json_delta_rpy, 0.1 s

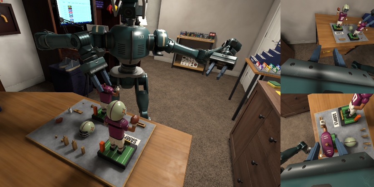R 514 -155 995, 27 42 -86, 84 -55 -1, 50. L 534 347 1062, 51 -67 -54, -79 -61 -1, 40. Base. Camera 1091 -107 1306, -84 17 -51, 15 99 7

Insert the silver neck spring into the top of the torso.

{"right": {"position": {"x": -3.4, "y": -5.5, "z": 6.5}, "rotation": {"roll": 0.0, "pitch": 0.0, "yaw": -1.5}}}
